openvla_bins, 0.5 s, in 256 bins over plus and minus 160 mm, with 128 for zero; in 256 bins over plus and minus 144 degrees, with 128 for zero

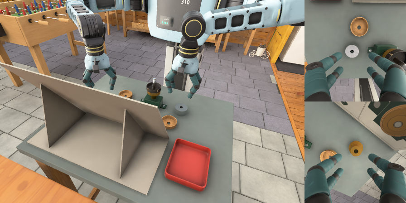R -199 -64 667, -3 77 63, -97 12 -20, 56, tips 19 -36 132, 19 36 131, -19 36 131, -19 -36 131. L 106 -43 617, -4 78 62, -93 -26 27, 56, tips 19 36 130, 19 -36 131, -19 -36 131, -19 36 131. Base. Camera 458, 3 -78 -63

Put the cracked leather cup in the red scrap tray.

128 128 128 128 128 128 128 128 128 128 128 128 128 128 128 128 128 128 128 65 92 134 128 128 128 129 128 128 128 128 128 128 128 128 128 128 128 128 128 128 128
